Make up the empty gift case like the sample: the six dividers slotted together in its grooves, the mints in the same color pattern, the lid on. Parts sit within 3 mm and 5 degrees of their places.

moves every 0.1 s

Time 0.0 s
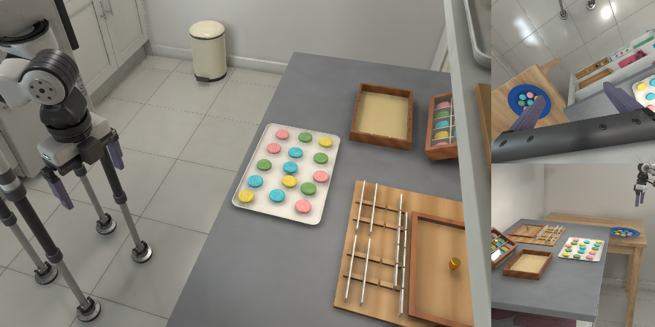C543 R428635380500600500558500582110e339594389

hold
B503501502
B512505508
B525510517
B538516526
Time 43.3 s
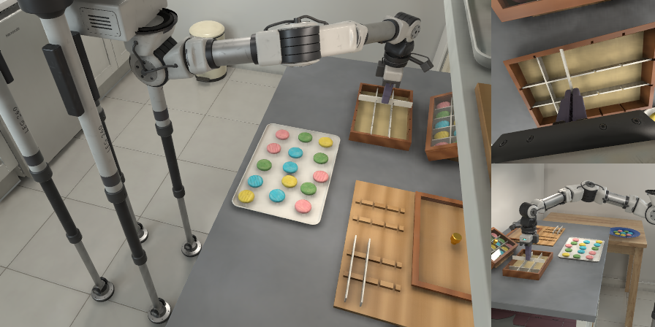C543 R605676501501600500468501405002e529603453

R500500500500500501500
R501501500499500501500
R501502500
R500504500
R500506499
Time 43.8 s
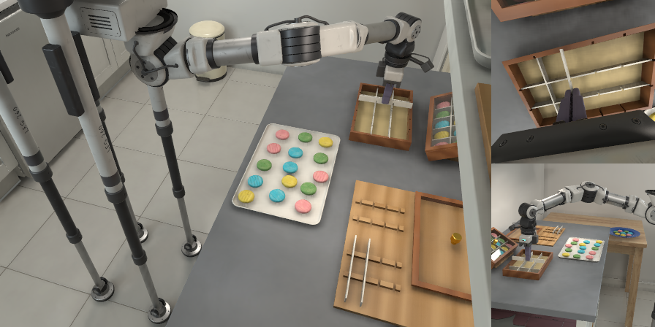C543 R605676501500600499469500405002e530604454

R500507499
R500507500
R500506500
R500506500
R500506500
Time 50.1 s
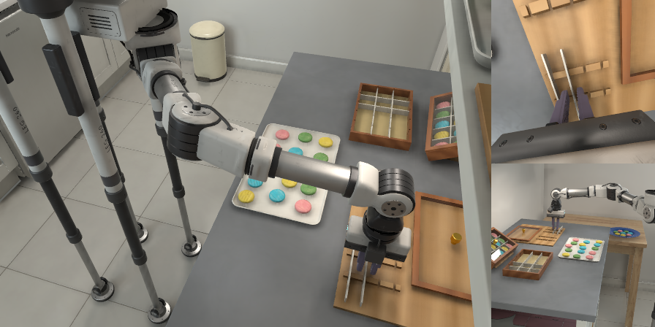C543 R560682361500600500595499467016e475613392

R500506500
R500502500
hold
R500500500500500500484
hold
hold
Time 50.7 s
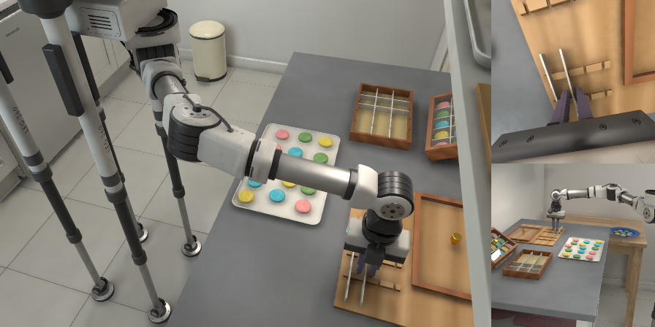C543 R560683361500600500595499467007e476614392

hold
hold
hold
R500495500
R500486500
R502478505500502500500
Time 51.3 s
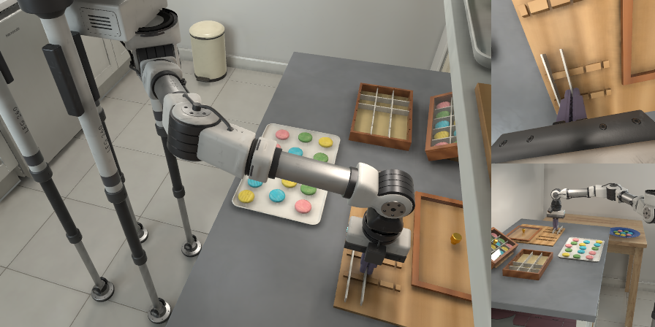C543 R560681361500600500595499467002e475613392

R505475515500506500500
R508479528500511500500
R512485539500515500500e503481505
R515491548501518500500
R517494553501518500500
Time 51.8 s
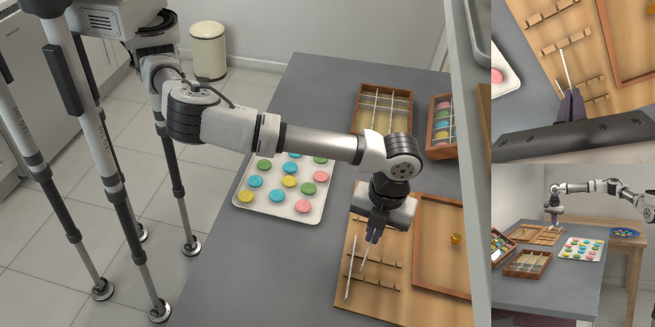C543 R565672376501600499586499449002e476605394

R517497555501517500500
R517499555500516500500
R517500554500517500500
R516500553500518500500
R516500552501519500500
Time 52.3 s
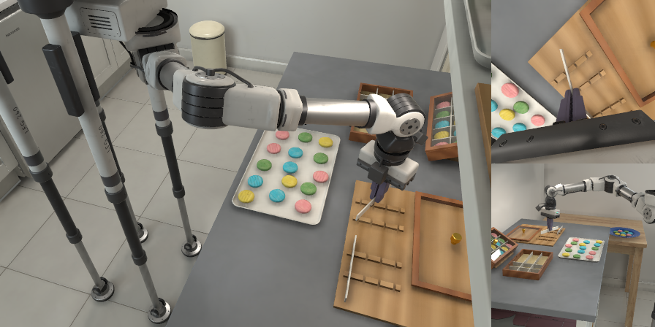C543 R573671403500600500568500426002e484600398

R516500552501520500500
R517500552500520500500
R517500552500520500500
R516500552500520500500
R516500551500520500500
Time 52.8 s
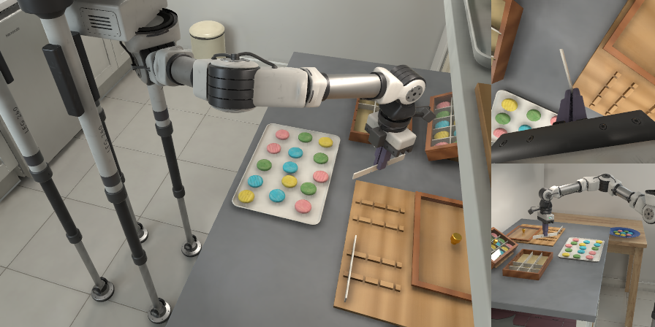C543 R582671429500600500539500408002e495598406

R516500552500519500500
R517499552500519499500
R516499552500520499500
R516500552501520500500
R516501552501520500500
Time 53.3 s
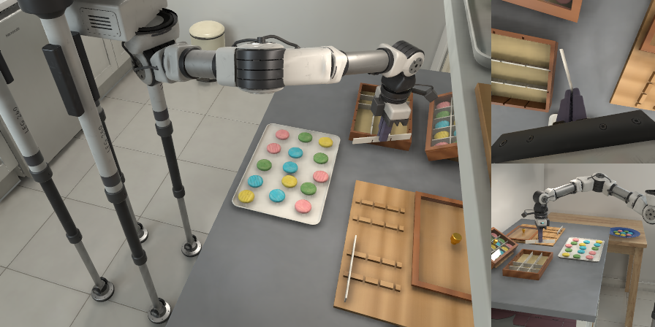C543 R590671455500600500506500400002e508597419

R516501551500520500500
R516500552500519500500
R517500553500517500500
R516503551500514499500
R514505545500511499500
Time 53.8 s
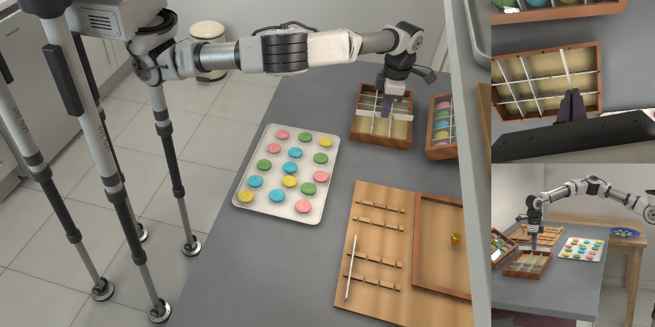C543 R598672481500600500475500403002e521598436

R510507532500508499500
R505509516500504500500
R502509505
R501506500
hold
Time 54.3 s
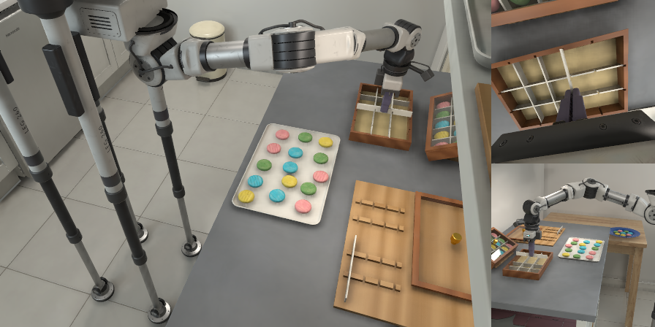C543 R601675489501600500468501405002e525601443

R500501500
hold
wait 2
R500501500
R500502500499500501500
R500505500
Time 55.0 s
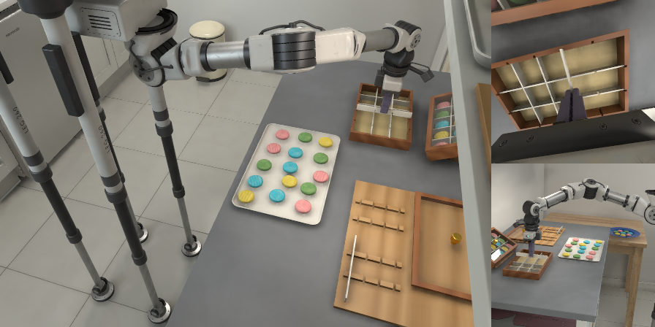C543 R601676489500600500469500405002e525601443

R500506500
R500506500
R500506500
R500506500
R500506500
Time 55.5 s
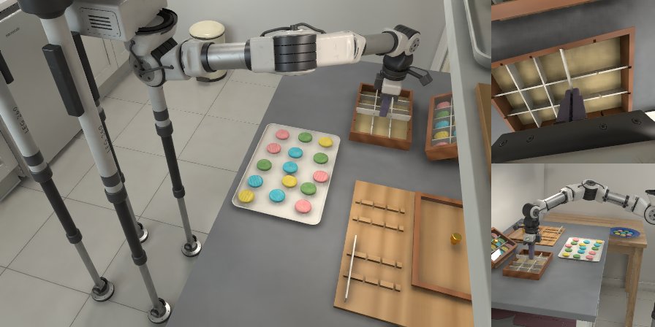C543 R601679489500600500469499405002e526603443

R500506500
R500506500
R500506500
R500506500
R500506500
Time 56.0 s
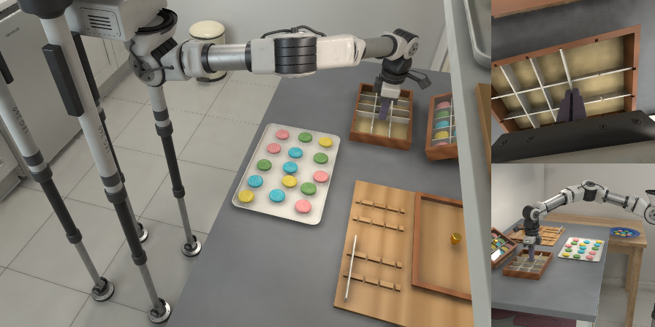C543 R601682489500600499469499405002e526604443

R500506500
hold
hold
hold
R500500500500500500514
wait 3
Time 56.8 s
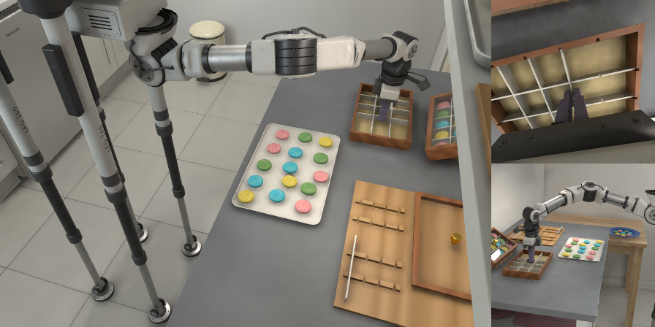C543 R601683489500600500469499405013e526605443

hold
hold
R500499500
R500492500
R500485499
R497480491500497500500e494486494
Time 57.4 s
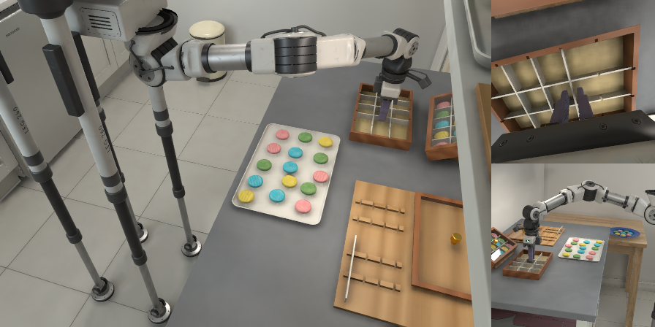C543 R601680489500600500469499405016e526604443

R493480481500494500500e489484485
R488484467500488500500e483486473
R484490456501484500500e479489465
R481495448500483500500e475492461
R480497446500484500500e473494461
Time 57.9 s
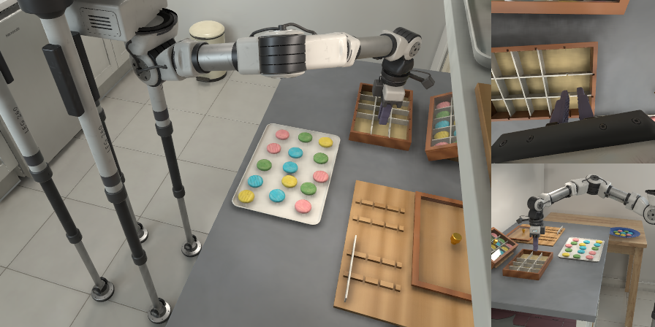C543 R595674472500600500488500401016e517597430

R480498447500483500500e473496464
R480499448500482501500
R480500449500481501500
R481501449500481500500
R481500449500480500500
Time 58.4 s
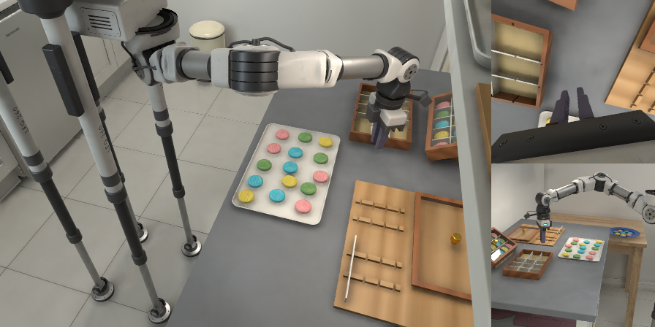C543 R585673446500600500520500402016e503596413

R481500449500480500500
R481500450500480501500
R481500450500481500500
R481500449500480500500
R481500449500480500500
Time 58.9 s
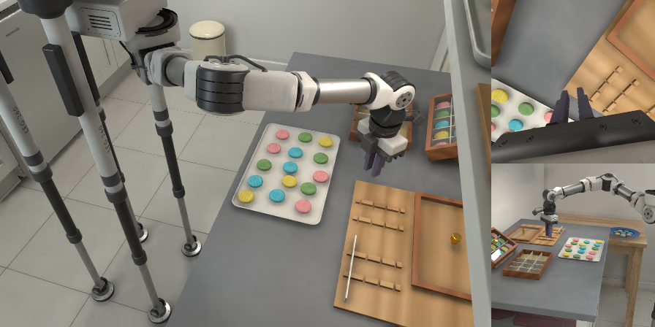C543 R575673421501600500551499414016e488598402

R481500449500480501500
R481500449500481500500
R481500449500480500500
R481500449500480500500
R481501450500480500500
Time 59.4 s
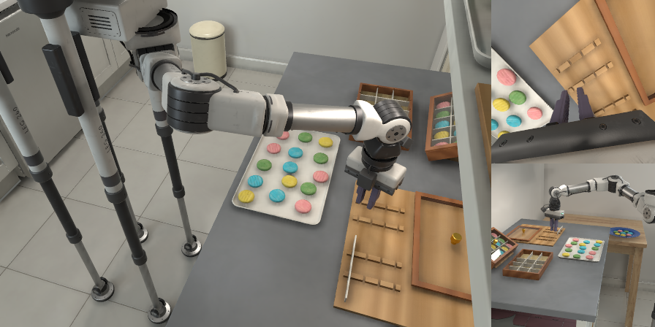C543 R565673396501600500577500437016e476601394

R481501449500481500500
R481501448499482500500
R481501448499484500500
R482504453500486500500
R485506461500489500500
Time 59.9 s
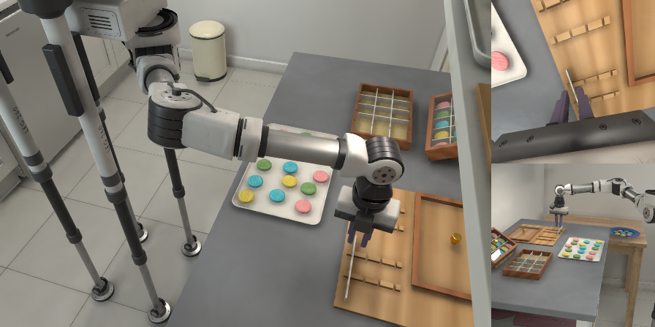C543 R556674370501600500592499462016e468606391

R491508476500493500500
R496508488
R499506496
hold
R500502500
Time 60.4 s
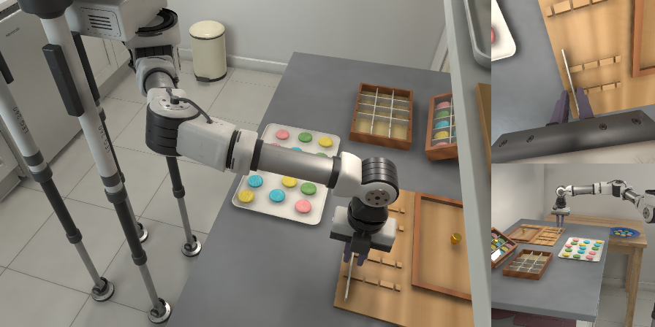C543 R553677364501600500595499468016e467609390

R500501500
hold
hold
R500503500
R500507500500500501500
R500510500
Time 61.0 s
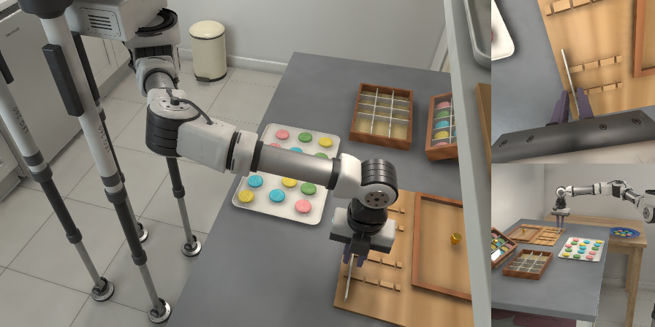C543 R553678363500600500595500467016e467609390

R500510500
R500510500
R500509501
R500506501
hold
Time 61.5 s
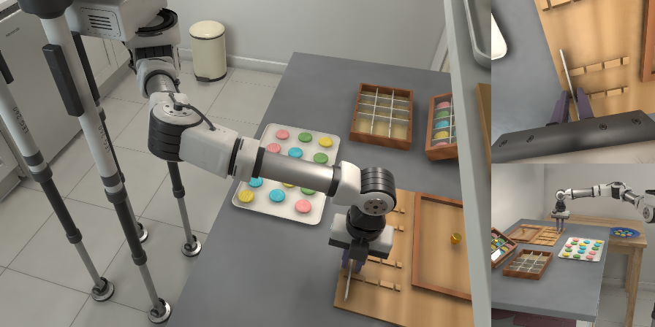C543 R553683364500600500595500467016e468612390

hold
R500500500500500500484
hold
hold
hold
hold
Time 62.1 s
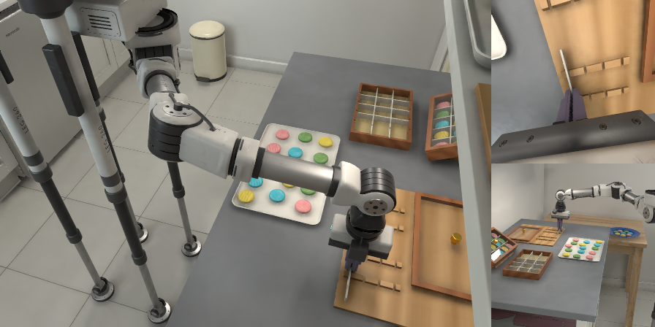C543 R553683364500600500595500467002e468612390

hold
R500495499
R500487499
R502479504500502500500
R505475514500506500500
R509479525500511500500
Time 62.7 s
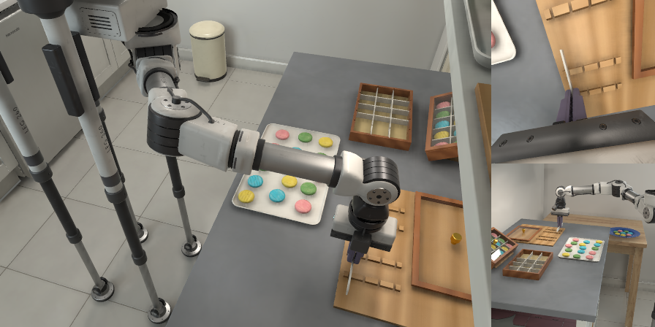C543 R554676366500600500593500464002e467608390

R512485533500516500500
R515491540500518500500
R518494547500518500500
R520497551500518500500
R520499552500517500500e519488510
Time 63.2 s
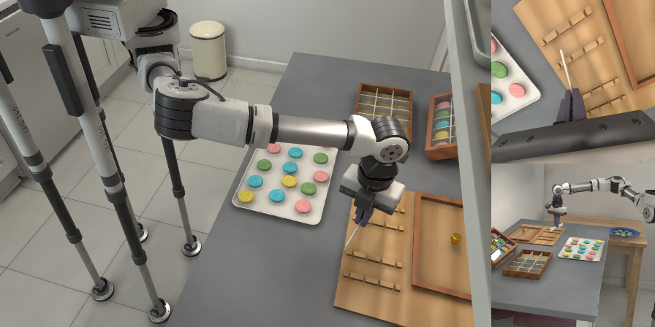C543 R562671386500600500579500439002e472602393

R519499549500517500500
R518499547501518500500
R517500546501519500500
R517500546500519500500
R517500546500519500500
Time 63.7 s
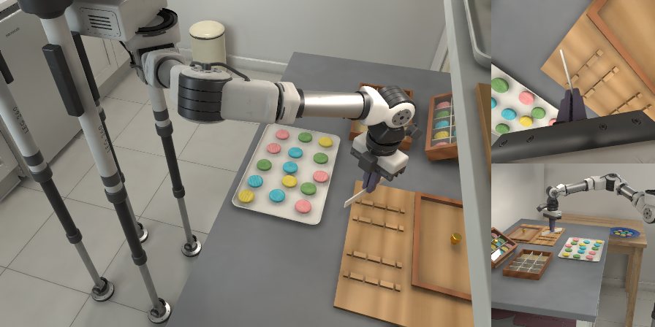C543 R571671410500600500557500418002e483598399

R518500545500519500500
R517500545500519499500
R517500545500519499500
R517500545500520500500
R517500545501520500500
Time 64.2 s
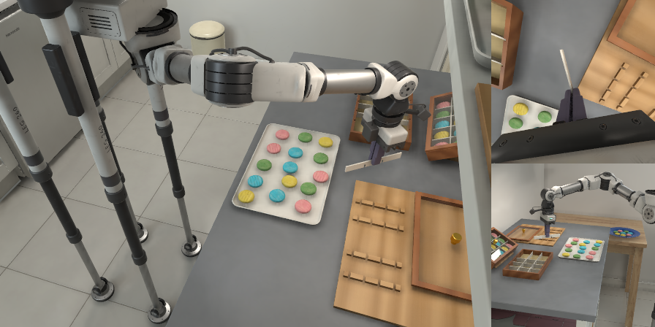C543 R580671432500600500526500404002e495595407

R518500545500519500500
R517500545500519500500
R517500545500519500500
R517500545500520499500
R518500547500519499500
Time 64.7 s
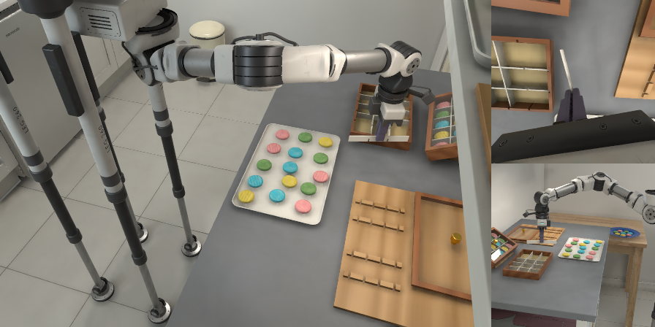C543 R588671455500600500493500400002e507595418

R519500549500517500500
R518503547500515500500
R516506542500512500500
R511508530500509499500
R506509515
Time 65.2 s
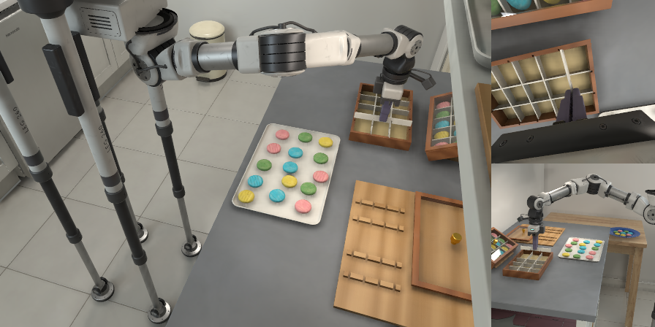C543 R596673475500600500471500404002e519597433

R502508504
R500505500
R500503500
R500501500
hold
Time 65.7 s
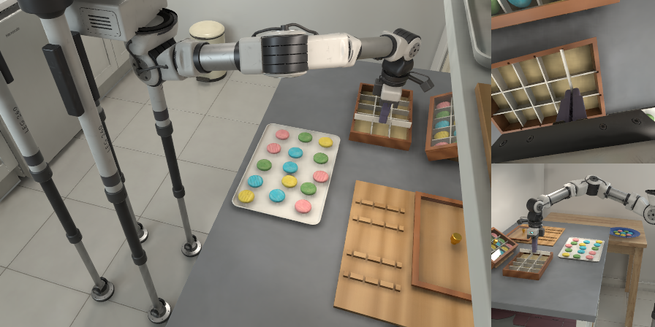C543 R597676478501600500468501405002e520599434

hold
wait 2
R501500500499500501500
R501501500
R501504500499500501500
R501506499
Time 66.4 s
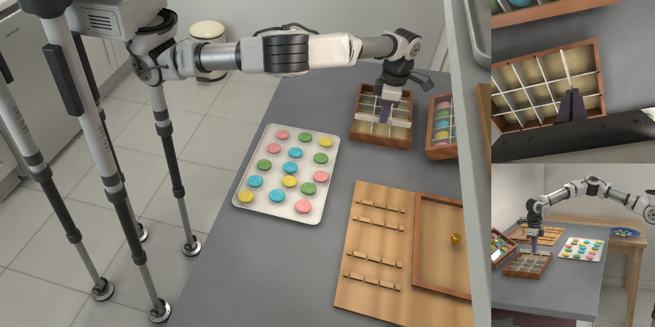C543 R597676478500600499468499405002e520599435

R500506500
R500506500
R500506500
R500507500
R500506500
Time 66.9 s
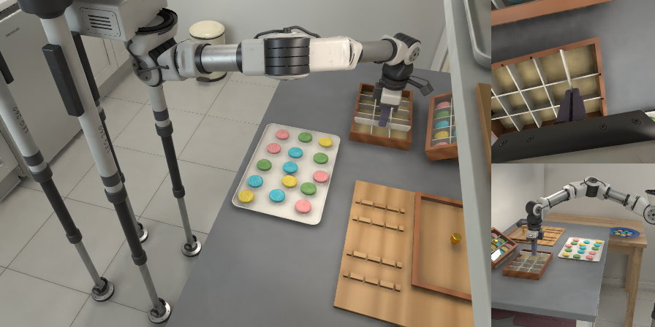C543 R598679477500600499468499405002e521600435

R500506500
R500506500
R500507500
R500506500
R500506500
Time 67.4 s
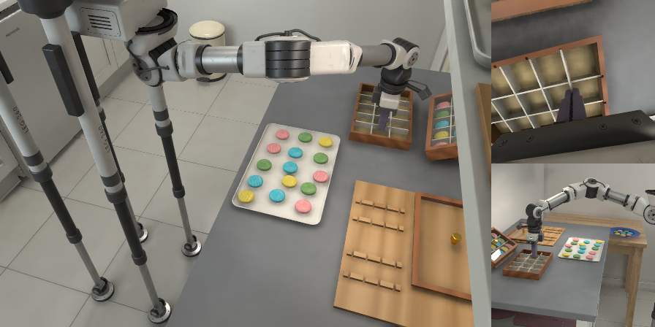C543 R598682477500600499468499405002e521602435

hold
hold
hold
R500500500500500500514
hold
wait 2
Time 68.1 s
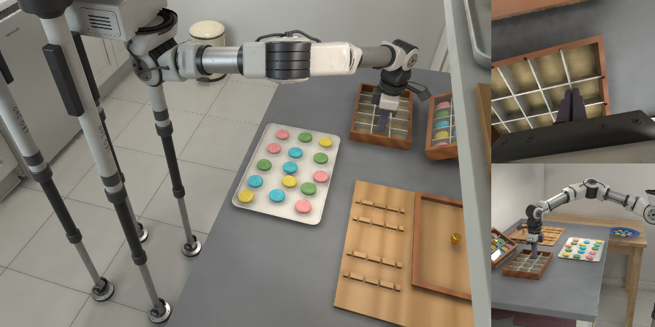C543 R598683477500600499468499405009e522602435

hold
hold
R500496500
R500490500
R497484497500500500533
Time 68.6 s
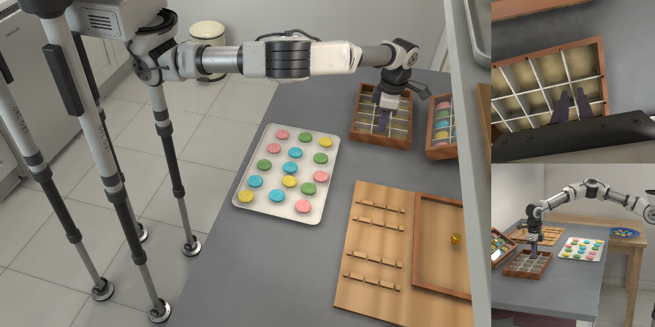C543 R598681477500600499468499405016e521602435

R491482491
R481485481e482481481
R471490472e474486468
R464494465e467492459
R460497462e463502454
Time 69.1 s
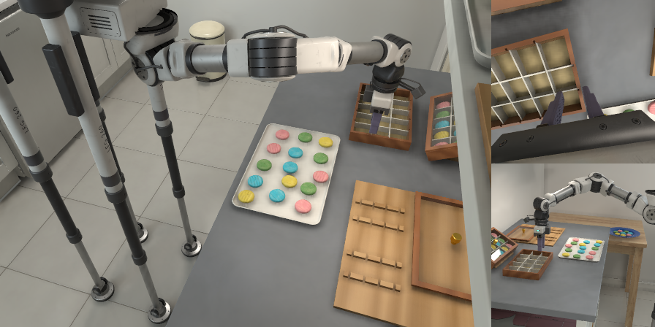C543 R587675467500600499468499405043e511595423

R460499461e461504456
R460500461501500500500e459501461
R460500461e457497466
R460500462e456506466
R460501462e455509468
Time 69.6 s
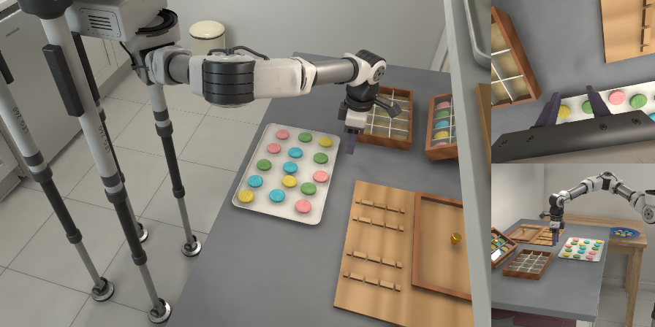C543 R567675448501600500468500405049e490596404

R461503462
R464505465
R469507471
R478509479
R489510489
